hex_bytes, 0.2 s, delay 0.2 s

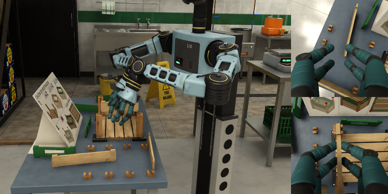R -139 490 1414, -49 87 -2, -9 -2 100, 1, tips 19 -9 128, 19 8 129, -19 9 129, -19 -9 129. L -104 464 1169, -44 87 -23, -46 0 89, 21, tips 19 19 131, 19 -18 131, -19 -18 131, -19 18 131. Base. Camera 665, 1 30 95, 100 -2 0

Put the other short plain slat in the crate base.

7787F18FE800800800FFF800800800800800800800800800800800800800800800800800800D08800800800800800800800800800800800800800800800
